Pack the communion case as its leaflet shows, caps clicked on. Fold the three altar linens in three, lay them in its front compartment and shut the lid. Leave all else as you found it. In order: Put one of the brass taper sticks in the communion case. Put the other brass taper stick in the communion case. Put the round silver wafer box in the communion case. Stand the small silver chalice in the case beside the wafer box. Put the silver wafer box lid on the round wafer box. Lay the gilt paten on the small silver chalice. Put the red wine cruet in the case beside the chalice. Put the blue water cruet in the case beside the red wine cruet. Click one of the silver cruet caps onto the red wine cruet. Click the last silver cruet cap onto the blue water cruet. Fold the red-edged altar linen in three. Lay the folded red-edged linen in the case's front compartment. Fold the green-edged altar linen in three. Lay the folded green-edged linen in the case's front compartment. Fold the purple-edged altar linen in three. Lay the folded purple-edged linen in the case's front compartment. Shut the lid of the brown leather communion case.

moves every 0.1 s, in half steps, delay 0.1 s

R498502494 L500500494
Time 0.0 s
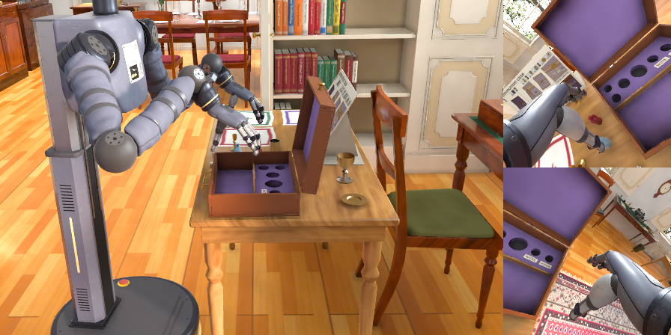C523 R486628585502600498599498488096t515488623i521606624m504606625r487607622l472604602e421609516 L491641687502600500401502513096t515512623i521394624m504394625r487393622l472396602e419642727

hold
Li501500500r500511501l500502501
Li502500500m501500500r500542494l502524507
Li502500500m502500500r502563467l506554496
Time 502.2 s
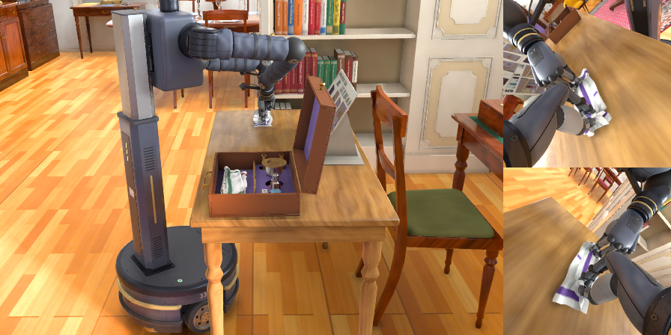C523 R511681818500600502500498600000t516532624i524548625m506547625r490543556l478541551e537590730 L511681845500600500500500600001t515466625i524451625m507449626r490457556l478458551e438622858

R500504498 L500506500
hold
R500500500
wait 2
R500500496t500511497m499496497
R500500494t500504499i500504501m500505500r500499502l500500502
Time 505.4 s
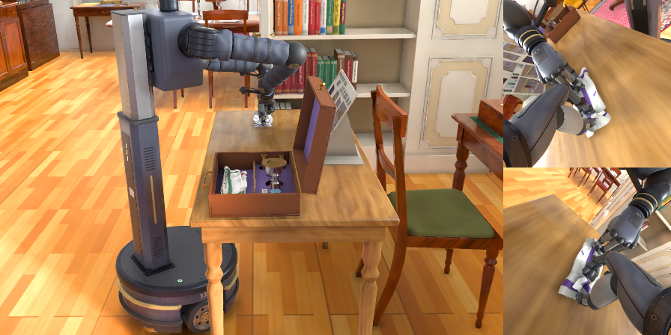C523 R511683815500600503500497600041t515518624i524574625m506574625r490541566l479539559e538593727 L511682845500600500500500600001t515466625i524451625m507449625r490457556l478458551e439622858

hold
R502508498t500503500
hold
Rt501503500
R502508500t501503500
hold
Rt501505500i500495500m500496500
R502508502m500495500
R502508504t500504500i500495500m500495500
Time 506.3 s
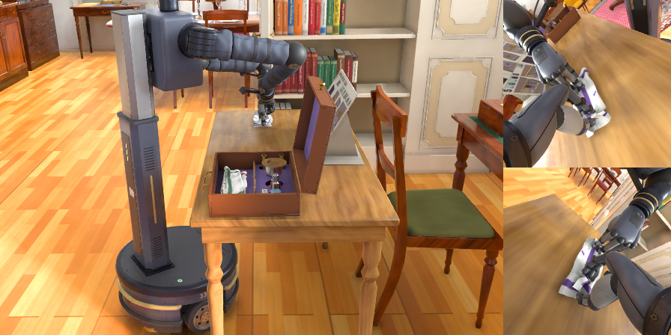C523 R511683815500600503500497600036t515520624i524571626m506571625r490541566l479539559e538593727 L511682845500600500500500600001t515466625i524451625m507449625r490457556l478458551e439623858

R500508504t500504500i500494500m500495500
R500508504i500494500m500495500
Rt500504500i500494500m500495500
R502508502t500505500i500494500m500495500
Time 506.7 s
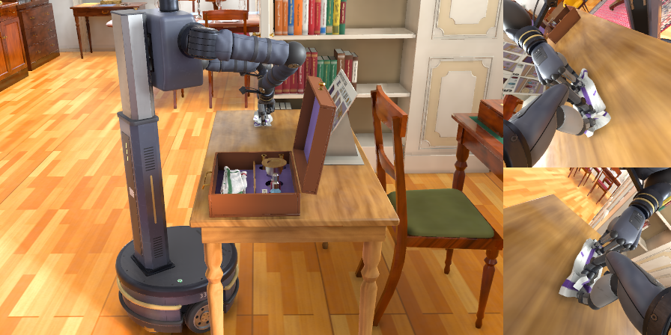C523 R511683816500600503500497600029t515522624i524565626m506566625r490541566l479539559e538593728 L511682845500600500500500600001t515466625i524451625m507449625r490457556l478458551e439623858

R502510504i500493500m500495500
Rt501505500i500493499m500494500
R500508502t501505500i500492499m500494500
R500510502t501505500i499492499m500494499
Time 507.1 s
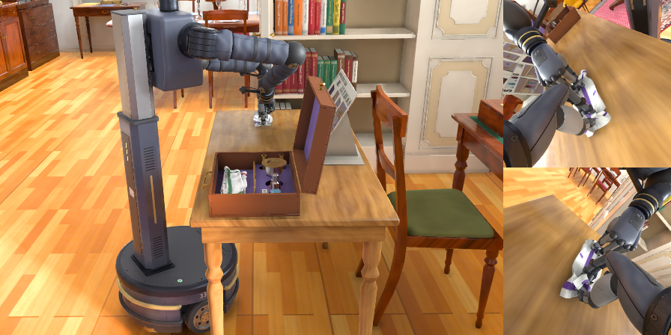C523 R511683817500600503500497600019t515525624i524558626m507559626r490541566l479539559e537593729 L511682845500600500500500600001t515466625i524451625m507449625r490457556l478458551e439623858

R500510504t500506500m500494500
Rt500506500i499494500m500494500
R502508502t501507500i500494500m500494500
R502510504t501508499i500493498m500494499
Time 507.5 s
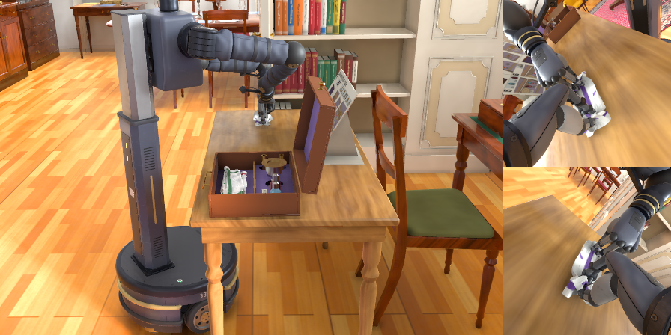C523 R511683818500600503500497600010t514528625i524553626m507553626r490541566l479539559e537593730 L511682845500600500500500600001t515466625i524451625m507449626r490457556l478458551e439623858

R502510504t501504499i500494498m500493499
R500510502t501509498i499497499m499497498
Rt501514497i499497499m499496498r500500497l500500498
R500508500t502517496i498496498m499496497l501500497
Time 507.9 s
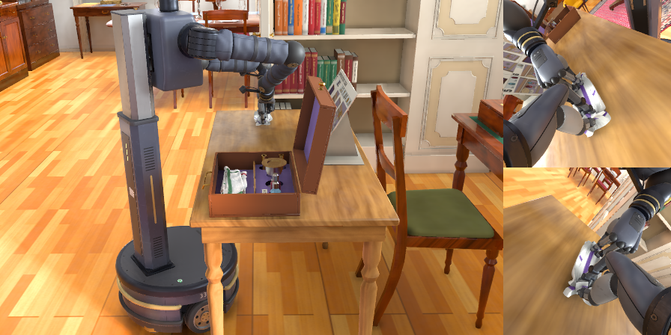C523 R511683819500600503500497600002t514531625i523547625m506548625r490541565l479539559e537593730 L511682845500600500500500600001t515466625i524451625m507449625r490457556l478458551e439623858

Rr500500497
Rr500500497l501501497
R502508498i499495498
R502510498r500500497l500500498
Rt502511497r499500497l500500498
